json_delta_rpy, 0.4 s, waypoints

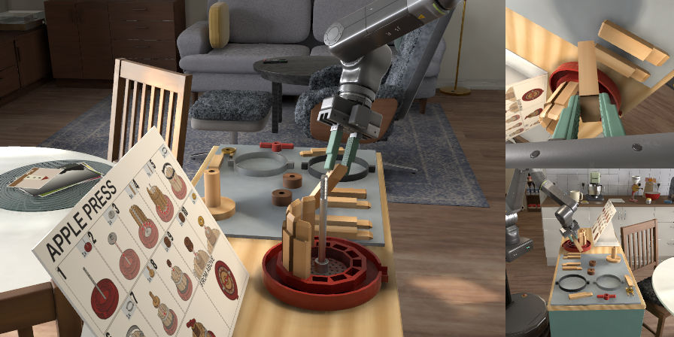R 559 57 139, -7 56 -82, -56 -70 -44, 23. Base. Camera 33 1027 561, 56 -75 -36, -80 -59 -1

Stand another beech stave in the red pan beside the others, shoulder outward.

{"arm": {"position": {"x": -14.2, "y": 54.3, "z": 19.5}, "rotation": {"roll": -1.6, "pitch": 22.6, "yaw": -12.5}, "grip": 0.00}}
